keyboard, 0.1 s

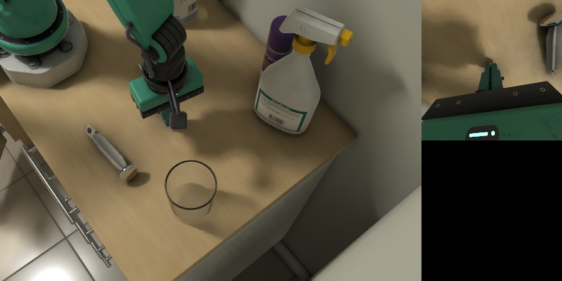R -54 721 412, 0 100 0, -88 0 -48, 3. Camera 743, 2 89 45, 100 -3 0

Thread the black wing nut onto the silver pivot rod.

> z40
